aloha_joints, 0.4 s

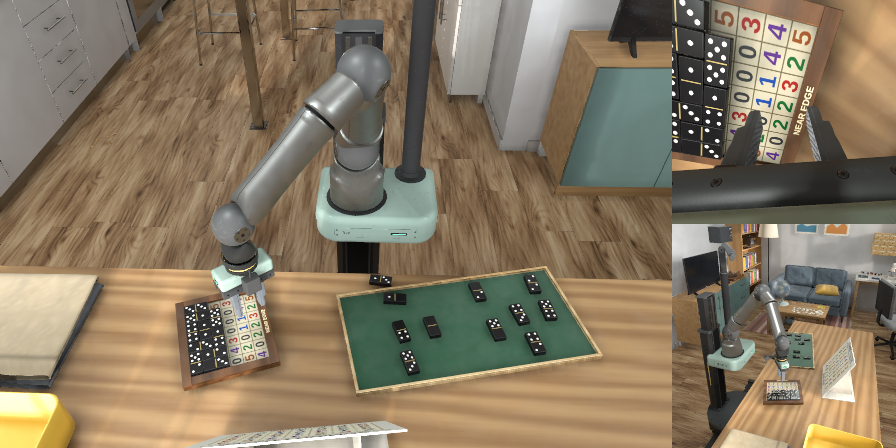R joints -12 33 -49 108 30 53 91, 476 -206 72, 0 0 -100, -62 78 0, 41. Torso joints 409. Base. Camera 1161 41 912, -75 -7 -66, -7 100 -3
[-0.217, 0.571, -0.851, 1.887, 0.531, 0.924, 1.584, 0.37, 0.409, 0.000, 0.000, 0.000]

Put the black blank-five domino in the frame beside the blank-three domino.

[-0.377, 0.445, -0.737, 2.005, 0.396, 0.840, 1.336, 0.37, 0.409, 0.000, 0.000, 0.000]
